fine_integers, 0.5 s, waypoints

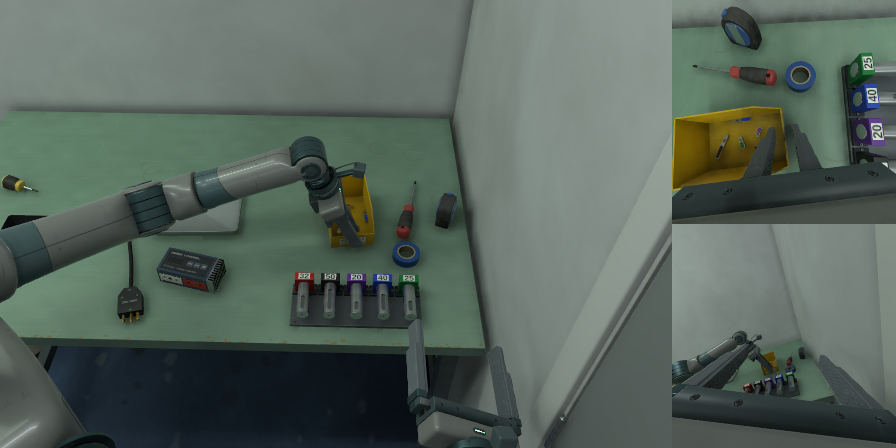R 580 -354 292, 75 65 -7, 57 -70 -42, 128. L 812 51 36, 29 -24 -93, -65 -76 -1, 30. Camera 97 -559 1081, 50 46 -73, 68 -73 0
57963,-35390,29215,-18592,-2594,-14671,12800,81235,5053,3621,27833,-10243,5434,3024

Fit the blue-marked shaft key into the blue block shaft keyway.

57961,-35375,29219,-18589,-2608,-14683,12800,81233,5082,3103,27854,-10139,5375,24
